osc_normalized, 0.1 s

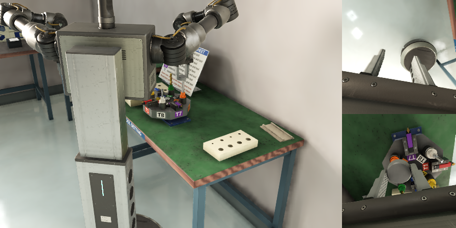R 454 -248 247, 0 0 -100, -65 76 0, 48. L 440 399 232, 0 0 -100, -3 -100 0, 58. Base. Camera -1268 -469 889, 88 14 -45, 16 -99 0

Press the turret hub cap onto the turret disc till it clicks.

[0.052, 0.129, -0.089, 0.000, 0.000, 0.000, 0.31, 0.000, 0.000, 0.000, 0.000, 0.000, 0.000, -0.06, 0.000, 0.000, 0.000]
